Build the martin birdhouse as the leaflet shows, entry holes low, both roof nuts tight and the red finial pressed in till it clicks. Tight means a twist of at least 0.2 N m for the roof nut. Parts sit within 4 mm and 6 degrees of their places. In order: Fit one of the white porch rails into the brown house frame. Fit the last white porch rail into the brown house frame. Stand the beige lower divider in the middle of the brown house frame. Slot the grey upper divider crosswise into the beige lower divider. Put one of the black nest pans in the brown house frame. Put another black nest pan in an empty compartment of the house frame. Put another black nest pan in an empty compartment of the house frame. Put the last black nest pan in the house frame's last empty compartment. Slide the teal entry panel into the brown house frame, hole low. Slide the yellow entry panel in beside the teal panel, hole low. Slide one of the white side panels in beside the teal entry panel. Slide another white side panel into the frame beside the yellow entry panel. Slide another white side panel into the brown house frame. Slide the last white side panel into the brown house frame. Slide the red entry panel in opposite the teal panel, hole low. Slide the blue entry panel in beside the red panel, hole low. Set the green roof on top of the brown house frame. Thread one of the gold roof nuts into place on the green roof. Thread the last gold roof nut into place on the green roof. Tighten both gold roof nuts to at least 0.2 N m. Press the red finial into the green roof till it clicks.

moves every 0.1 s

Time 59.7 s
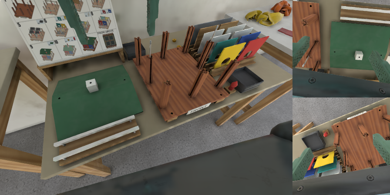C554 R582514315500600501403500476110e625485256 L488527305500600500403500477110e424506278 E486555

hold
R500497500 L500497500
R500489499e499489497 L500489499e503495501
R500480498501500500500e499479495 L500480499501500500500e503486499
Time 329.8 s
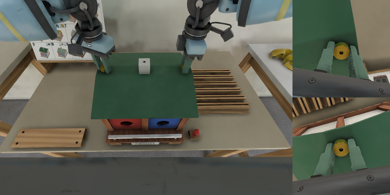C555 R537578338500600500485500401026e592502289 L462578338500600501415500553025e398525293 E500556

R501500500500545500500 L501500498499544501500
R501500500500521500500 L501500498499521501500
hold
hold
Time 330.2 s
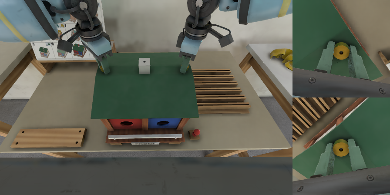C555 R538578338500600500456500410026e590499288 L462578338500600501434499575025e398526293 E500556

R501500500500500500515 L501500498499500500515
R501500500500500500510 L501500498499500500510
L500500499
hold
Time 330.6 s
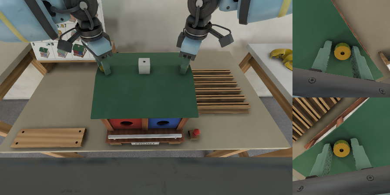C555 R538578338500600500456500410036e590499289 L462578337500600500435500576035e398526294 E500556

R499500500500496500500 L500500500500496500500
R499500500500475500500 L500500500500476500500e502493500
R500500499500453500500 L500500500500454500500
R500500499500444500500 L501500500500445501500
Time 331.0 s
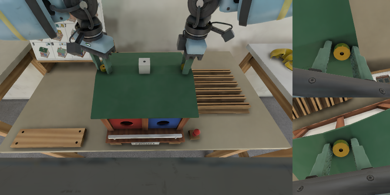C555 R538578338500600500503500400036e592502289 L462578337500600500407500538035e398524293 E500556

R499500500500443500500 L501500501500444501500
R500500500500442500500e506509502 L500500501501444500500
R500500500500442500500 L500500500501444500500
R500499500500441500500 L500500500500443500500e501493499
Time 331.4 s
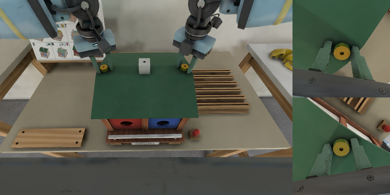C555 R538578338500600500579500439036e595507290 L463578338499600500411500454035e399522294 E500556

R500501499500442500500 L500501500500444500500
R500500500501443501500 L500499501500444500500
R500500500500442500500e505509501 L500500500500444500500e501493500
R500500500500442500500 L500500500501444500500
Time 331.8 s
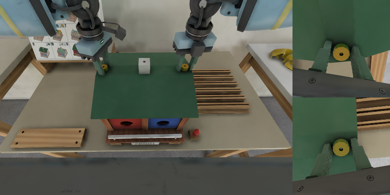C555 R538578338499600500597501523036e597512291 L463578338499600500477500403035e400520293 E500556

R500500500500442500500e503507501 L499499500501444500500
R501500501500442500500 L499500500500443500500
R500500501500442500500 L500500500500444500500e503491499
R500500500500442500500 L500500500500444500500
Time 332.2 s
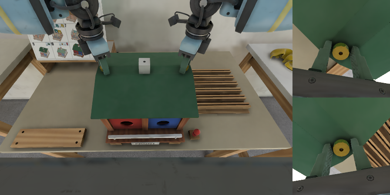C555 R538578338499600500543501590036e598515292 L462578338500600500559500419035e400517292 E500556

R500500500500442500500 L500500500500444500500
R500500500500442500500e501506501 L499500500500444501500
R500500500500442500500 L500500500500444501500
R500500500500442500500 L500500500501444500500e502491498
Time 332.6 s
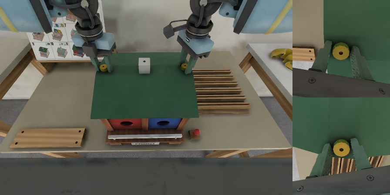C555 R538577338499600499457501590036e599518292 L462578337500600500600500492035e401514292 E500556

R500500501500442501500 L500499500501444500500
R500501500500442500500 L500500500500444500500
R500501500500443500500e500504501 L500501499500444500500e504490498
R499500500500443500500 L500500500500444500500
